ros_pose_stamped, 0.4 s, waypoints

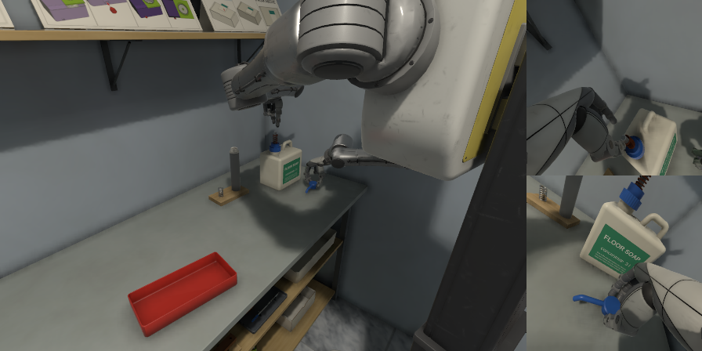R 618 -284 40, 2 0 -100, 100 9 2, 31, tips 15 28 134, 26 75 135, 6 75 135, -11 47 60. L 759 -171 304, -3 -10 -99, -96 29 0, 20, tips 14 -25 134, 16 -76 136, 6 -47 80, -11 -43 71. Base. Camera -183 546 629, 74 -51 -44, -57 -82 0
right_pose: {position: {x: 0.6184, y: -0.2844, z: 0.0402}, orientation: {x: 0.674, y: 0.739, z: 0.008, w: 0.007}}
right_gripper: {position: 0.0307}
right_thumb: {thumb_x: 0.0149, thumb_y: 0.0279, thumb_z: 0.1338}
right_index: {index_x: 0.0258, index_y: 0.0746, index_z: 0.1351}
right_middle: {middle_x: 0.0060, middle_y: 0.0749, middle_z: 0.1351}
right_ring: {ring_x: -0.0107, ring_y: 0.0468, ring_z: 0.0603}
left_pose: {position: {x: 0.7592, y: -0.1714, z: 0.3039}, orientation: {x: 0.595, y: -0.802, z: 0.031, w: 0.040}}
left_gripper: {position: 0.0203}
left_thumb: {thumb_x: 0.0144, thumb_y: -0.0250, thumb_z: 0.1339}
left_index: {index_x: 0.0164, index_y: -0.0762, index_z: 0.1357}
left_middle: {middle_x: 0.0065, middle_y: -0.0467, middle_z: 0.0804}
left_ring: {ring_x: -0.0110, ring_y: -0.0435, ring_z: 0.0714}
base: {forward: 0.0000, left: 0.0000, turn_left: 0.000}

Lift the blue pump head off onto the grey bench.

right_pose: {position: {x: 0.6184, y: -0.2844, z: 0.0262}, orientation: {x: 0.674, y: 0.738, z: 0.009, w: 0.008}}
right_gripper: {position: 0.0158}
right_thumb: {thumb_x: 0.0179, thumb_y: 0.0698, thumb_z: 0.1158}
right_index: {index_x: 0.0230, index_y: 0.0530, index_z: 0.1281}
right_middle: {middle_x: 0.0057, middle_y: 0.0534, middle_z: 0.1261}
right_ring: {ring_x: -0.0107, ring_y: 0.0469, ring_z: 0.0603}
left_pose: {position: {x: 0.7592, y: -0.1714, z: 0.3039}, orientation: {x: 0.598, y: -0.800, z: 0.031, w: 0.041}}
left_gripper: {position: 0.0206}
left_thumb: {thumb_x: 0.0145, thumb_y: -0.0246, thumb_z: 0.1346}
left_index: {index_x: 0.0162, index_y: -0.0764, index_z: 0.1357}
left_middle: {middle_x: 0.0063, middle_y: -0.0467, middle_z: 0.0804}
left_ring: {ring_x: -0.0110, ring_y: -0.0435, ring_z: 0.0715}
base: {forward: -0.0006, left: 0.0000, turn_left: 0.000}
